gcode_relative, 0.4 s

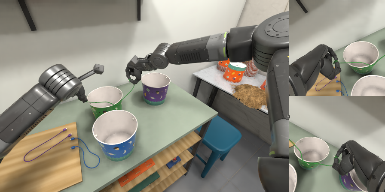R 629 -205 225, 18 25 -95, 95 19 23, 0, tips 19 36 106, 19 55 108, 7 45 62, -10 43 56, -22 42 51. L 587 9 223, 25 -16 -95, -95 -23 -21, 0, tips 18 -36 105, 19 -56 107, 6 -45 63, -10 -42 56, -22 -42 51. Base. Camera 89 -37 568, 73 -32 -61, -40 -92 1

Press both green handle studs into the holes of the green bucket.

T1 G91 G1 X39.8 Y7.9 Z-35.8 A-1.4 B9.9 C0.3 S0.0
T2 G91 G1 X41.1 Y7.3 Z-35.2 A-1.8 B9.5 C-0.2 S0.0
